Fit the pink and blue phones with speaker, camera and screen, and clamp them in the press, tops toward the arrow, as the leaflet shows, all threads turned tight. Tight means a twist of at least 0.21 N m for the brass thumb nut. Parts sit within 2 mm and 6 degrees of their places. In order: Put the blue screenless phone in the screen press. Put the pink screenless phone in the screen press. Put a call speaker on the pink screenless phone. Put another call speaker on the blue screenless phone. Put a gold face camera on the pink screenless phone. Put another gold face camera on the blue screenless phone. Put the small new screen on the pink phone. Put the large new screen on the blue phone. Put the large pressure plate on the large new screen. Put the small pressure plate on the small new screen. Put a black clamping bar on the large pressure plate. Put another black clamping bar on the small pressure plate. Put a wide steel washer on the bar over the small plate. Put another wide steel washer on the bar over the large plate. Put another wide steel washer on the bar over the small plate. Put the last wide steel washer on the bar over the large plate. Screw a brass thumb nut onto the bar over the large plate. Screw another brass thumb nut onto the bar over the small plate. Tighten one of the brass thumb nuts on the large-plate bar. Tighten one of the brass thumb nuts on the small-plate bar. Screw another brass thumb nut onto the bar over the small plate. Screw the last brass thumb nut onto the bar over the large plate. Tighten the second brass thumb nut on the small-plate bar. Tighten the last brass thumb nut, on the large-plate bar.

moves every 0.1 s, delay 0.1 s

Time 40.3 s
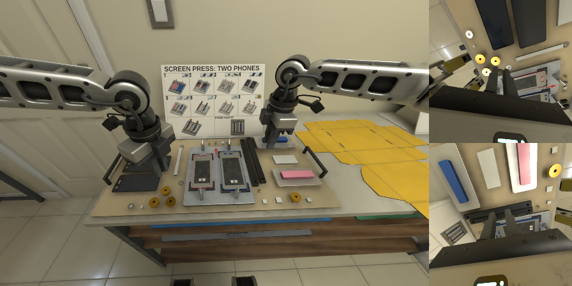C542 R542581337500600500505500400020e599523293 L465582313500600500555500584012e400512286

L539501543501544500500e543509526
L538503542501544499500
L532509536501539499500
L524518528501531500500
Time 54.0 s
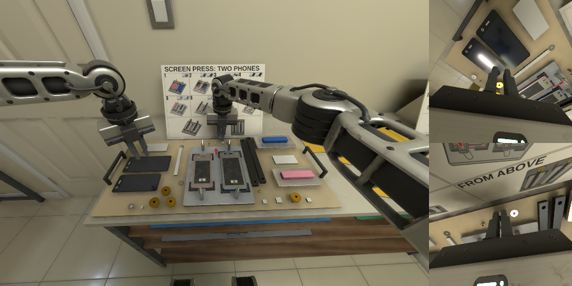C542 R507599367500600500600500501005e548537309 L445581324500600500583500556014e390517278

R530500502500498500500
R524501502500498500500
R515503501
R508506500
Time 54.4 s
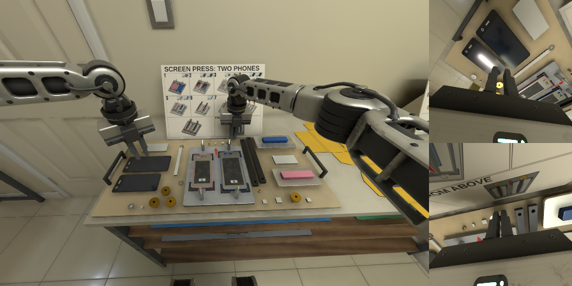C542 R519600368500600501600500504005e560537309 L445581324500600500583500556014e390517278

R503508500
R501508500
R500505500
R500502500
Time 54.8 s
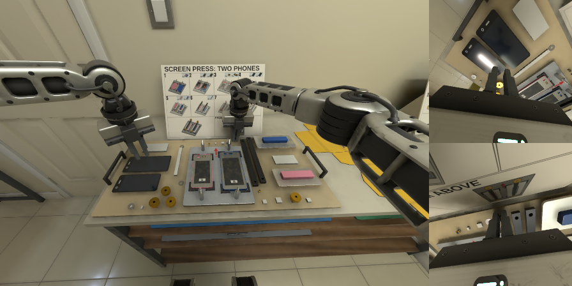C542 R520603368500600500600500504005e561538309 L445581324500600500583500556014e390517278

hold
hold
R500500500500500500508
hold
hold
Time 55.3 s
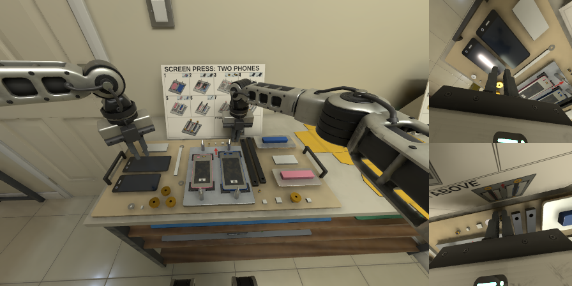C542 R520603368500600500600500504013e561538309 L445581324500600500583500556014e390517279

hold
hold
hold
hold
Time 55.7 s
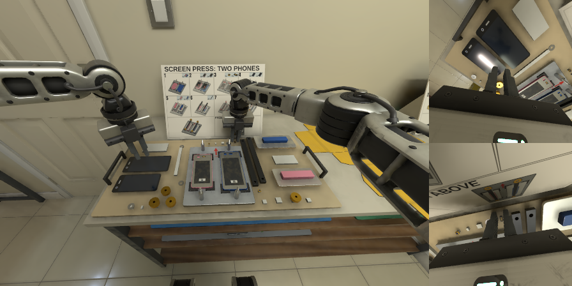C542 R520603368500600500600500504013e561538309 L445581324500600500583500556014e390517279

hold
hold
hold
hold
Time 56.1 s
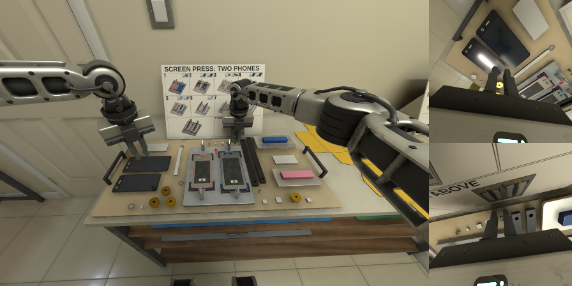C542 R520603368500600500600500504013e561538309 L445581324500600500583500556014e390517279

hold
R500492499500500500508
R500486499500501500500
R500488499500509500500
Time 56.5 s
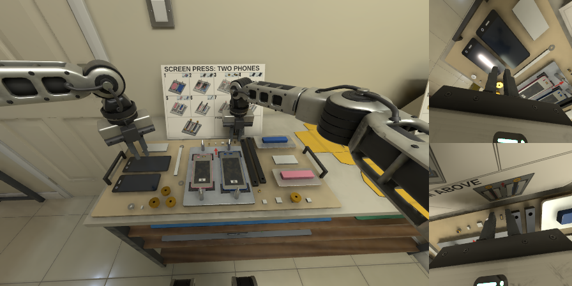C542 R520601367500600501600500504021e561538309 L445581324500600500583500556014e390517278

R500495499499517500500
R500498500500526500500e500494501
R500498499500532500500
R501498498500534500500
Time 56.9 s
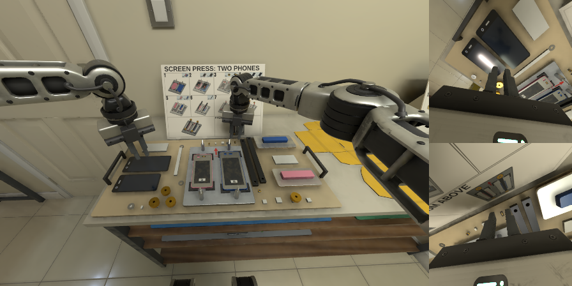C542 R520598367500600501597500475021e562535309 L445581324500600500583500556014e390517278

R501498498500535500500
R501498499500536500500
R500498499500536500500
R500499498500536500500
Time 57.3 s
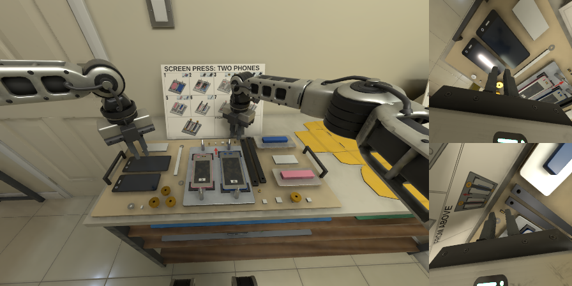C542 R520597367500600500572500430021e563534309 L445581324500600500583500556014e390517278

R500499498500535500500
R501498498500533500500
R501498499500530500500
R500499499500525500500
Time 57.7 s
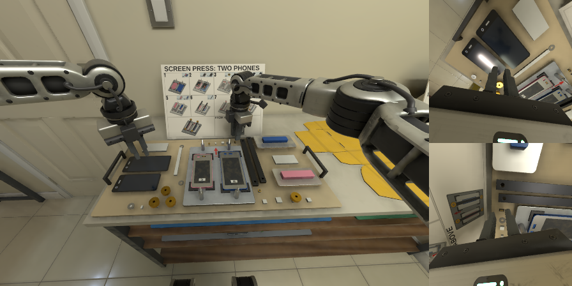C542 R520596366500600500529500404021e563533308 L445581324500600500583500556014e390517278

R500499499500520500500
R500499499500514500500
R500500499500509500500
R500500500
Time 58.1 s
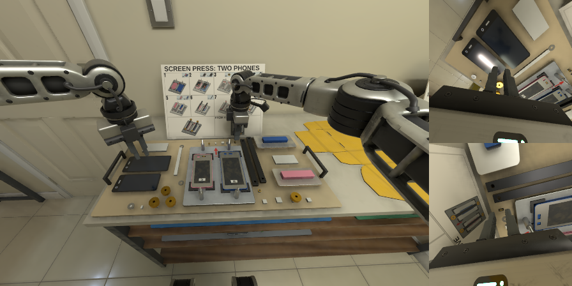C542 R520596365500600500503500400021e564533308 L445581324500600500583500556014e390517278

R500500500500501500500
hold
R500500500
R500501500
R499509500
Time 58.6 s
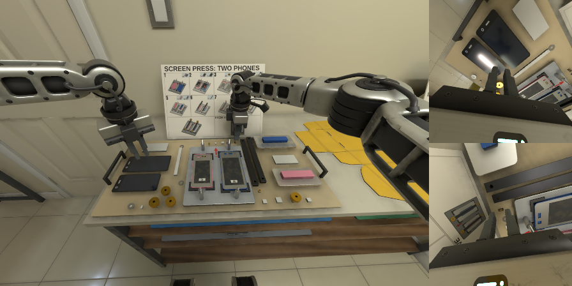C542 R520596365500600500500500400021e564533308 L445581324500600500583500556014e390517278

R497516499
R497518499500499500500
R498513500
R499507500
